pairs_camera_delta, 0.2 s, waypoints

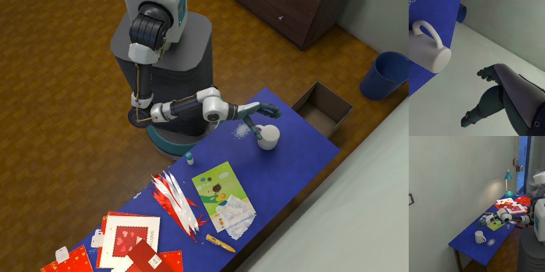R 239 -37 1080, 76 65 -3, 61 -70 37, 96, tips 15 -12 123, 21 106 124, 4 106 125, -13 107 122, -28 104 102. Camera 1205, -5 -39 -92

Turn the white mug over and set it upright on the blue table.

position x=+7 y=-3 z=+13 rotation rx=+4.2 ry=-1.5 rz=+1.5 thumb thumb_x=+0 thumb_y=+0 thumb_z=+0
